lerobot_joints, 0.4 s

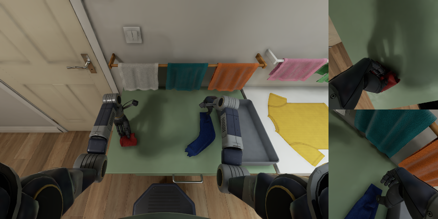R joints 15 22 -5 73 11 -58 -15, 579 -262 878, 0 0 -100, 100 5 0, 37, tips 15 21 124, 21 73 125, 4 73 125, -13 73 122, -28 76 109. L joints 17 30 -20 58 15 -102 19, 419 202 844, -77 -25 -59, -56 -19 81, 3, tips 16 -42 122, 22 -59 125, 4 -59 124, -13 -55 122, -27 -57 110. Torso joints 709. Base. Head 0 55. Camera 106 0 1559, 57 0 -82, 0 -100 0
{"right_j1.pos": 14.5, "right_j2.pos": 21.8, "right_j3.pos": -5.4, "right_j4.pos": 72.6, "right_j5.pos": 10.8, "right_j6.pos": -58.1, "right_j7.pos": -14.6, "right_grip.pos": 38, "right_thumb_x.pos": 14.8, "right_thumb_y.pos": 20.9, "right_thumb_z.pos": 124.4, "right_index_x.pos": 21.2, "right_index_y.pos": 72.9, "right_index_z.pos": 125.2, "right_middle_x.pos": 3.9, "right_middle_y.pos": 72.5, "right_middle_z.pos": 125.1, "right_ring_x.pos": -12.7, "right_ring_y.pos": 73.1, "right_ring_z.pos": 121.7, "right_little_x.pos": -27.7, "right_little_y.pos": 75.5, "right_little_z.pos": 109.3, "left_j1.pos": 16.5, "left_j2.pos": 29.7, "left_j3.pos": -20.3, "left_j4.pos": 58.0, "left_j5.pos": 15.3, "left_j6.pos": -101.9, "left_j7.pos": 19.3, "left_grip.pos": 3, "left_thumb_x.pos": 16.5, "left_thumb_y.pos": -41.5, "left_thumb_z.pos": 122.2, "left_index_x.pos": 21.7, "left_index_y.pos": -59.4, "left_index_z.pos": 124.7, "left_middle_x.pos": 3.7, "left_middle_y.pos": -59.1, "left_middle_z.pos": 124.2, "left_ring_x.pos": -12.6, "left_ring_y.pos": -54.8, "left_ring_z.pos": 121.9, "left_little_x.pos": -27.5, "left_little_y.pos": -57.3, "left_little_z.pos": 109.5, "t1.pos": 708.9, "forward.pos": 0.0, "left.pos": 0.0, "turn_left.pos": 0.0, "pan.pos": 0.0, "tilt.pos": 55.0}

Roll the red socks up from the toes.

{"right_j1.pos": 14.5, "right_j2.pos": 21.8, "right_j3.pos": -5.4, "right_j4.pos": 72.6, "right_j5.pos": 10.8, "right_j6.pos": -58.1, "right_j7.pos": -14.6, "right_grip.pos": 39, "right_thumb_x.pos": 14.9, "right_thumb_y.pos": 20.8, "right_thumb_z.pos": 124.4, "right_index_x.pos": 21.1, "right_index_y.pos": 72.2, "right_index_z.pos": 125.1, "right_middle_x.pos": 4.0, "right_middle_y.pos": 72.6, "right_middle_z.pos": 125.1, "right_ring_x.pos": -12.6, "right_ring_y.pos": 73.2, "right_ring_z.pos": 121.7, "right_little_x.pos": -27.6, "right_little_y.pos": 75.0, "right_little_z.pos": 109.3, "left_j1.pos": 17.6, "left_j2.pos": 26.2, "left_j3.pos": -21.0, "left_j4.pos": 64.6, "left_j5.pos": 13.0, "left_j6.pos": -99.7, "left_j7.pos": 19.9, "left_grip.pos": 0, "left_thumb_x.pos": 17.5, "left_thumb_y.pos": -55.5, "left_thumb_z.pos": 117.2, "left_index_x.pos": 20.7, "left_index_y.pos": -48.5, "left_index_z.pos": 121.7, "left_middle_x.pos": 4.4, "left_middle_y.pos": -56.0, "left_middle_z.pos": 122.6, "left_ring_x.pos": -12.6, "left_ring_y.pos": -54.8, "left_ring_z.pos": 121.9, "left_little_x.pos": -27.4, "left_little_y.pos": -57.3, "left_little_z.pos": 109.5, "t1.pos": 708.9, "forward.pos": -0.2, "left.pos": 0.0, "turn_left.pos": 0.0, "pan.pos": 0.0, "tilt.pos": 55.0}
